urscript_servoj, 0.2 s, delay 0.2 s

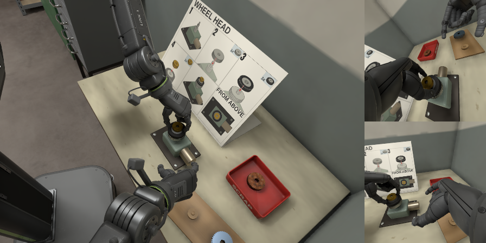R joints 18 67 -38 126 45 -35 80, 465 -170 944, 9 70 -71, 99 -13 0, 45, tips 12 -1 105, 13 79 105, 5 36 62, -9 34 55, -18 33 50. L joints 95 22 -119 107 39 -40 86, 498 -40 912, 1 -15 -99, -85 52 -8, 23, tips 13 -15 104, 13 -63 105, 5 -37 62, -8 -34 55, -18 -33 48. Torso joints 742. Base. Camera 374 -377 1458, 21 53 -82, 96 -25 9
servoj([0.3128, 1.1715, -0.6619, 2.2046, 0.7784, -0.6077, 1.3900]) # right
rq_move(111) # right
set_thumb([0.012, -0.001, 0.105]) # right
set_index([0.013, 0.079, 0.105]) # right
set_middle([0.005, 0.036, 0.062]) # right
set_ring([-0.009, 0.034, 0.055]) # right
set_little([-0.018, 0.033, 0.050]) # right
servoj([1.6560, 0.3849, -2.0750, 1.8623, 0.6862, -0.7001, 1.4972]) # left
rq_move(182) # left
set_thumb([0.013, -0.015, 0.104]) # left
set_index([0.013, -0.063, 0.105]) # left
set_middle([0.005, -0.037, 0.062]) # left
set_ring([-0.008, -0.034, 0.055]) # left
set_little([-0.018, -0.033, 0.048]) # left
set_torso([0.742])
set_base([0.000, 0.000, 0.0000])

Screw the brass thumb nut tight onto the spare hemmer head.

servoj([0.3143, 1.1709, -0.6630, 2.2020, 0.7809, -0.6070, 1.3876]) # right
set_index([0.012, 0.079, 0.105]) # right
servoj([1.3899, 0.5401, -1.8752, 1.9349, 0.3158, -0.7560, 1.8197]) # left
set_thumb([0.012, -0.014, 0.104]) # left
set_middle([0.005, -0.037, 0.063]) # left
set_little([-0.018, -0.033, 0.049]) # left
set_base([0.000, 0.000, -0.0001])
